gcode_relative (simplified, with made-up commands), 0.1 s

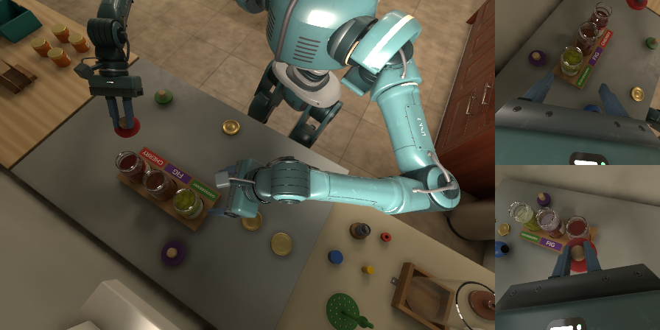R 595 -144 1048, 47 47 -75, 71 -70 0, 24. L 528 178 1061, 37 -52 -77, -81 -58 0, 86. Base. Camera 594 319 1571, -29 -26 -92, -73 68 4

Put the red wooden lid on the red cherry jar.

T1 G91 G1 X13.6 Y14.0 Z0.1 A0.0 B0.0 C0.0 S12.2
